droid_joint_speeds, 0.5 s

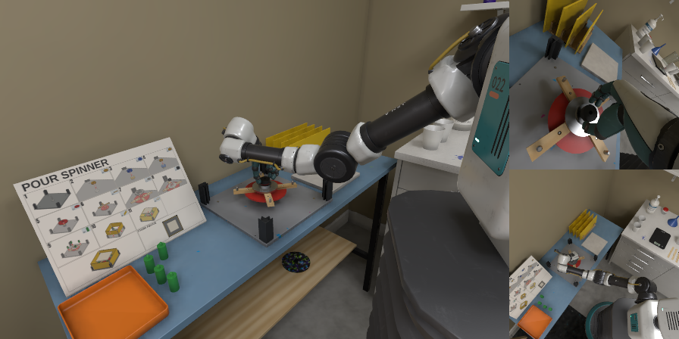R joints 40 18 49 -21 -105 110, 465 -511 103, 0 0 -100, -59 -81 0, 40, tips 17 19 124, 25 74 125, 7 75 125, -10 42 57, -22 41 52. Torso joints 442. Base. Camera 229 357 573, 27 -86 -44, -96 -28 -5

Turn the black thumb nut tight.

[-0.73, 0.25, 1.08, 0.43, 0.66, -1.49, 0.58, -0.001, 0.002, 0.001, 0.000, -0.003, 0.000, 0.000, 0.001, 0.002, 0.000, 0.000, 0.009, 0.000, -0.001, 0.005, 0.000, 0.000, 0.000, 0.000]
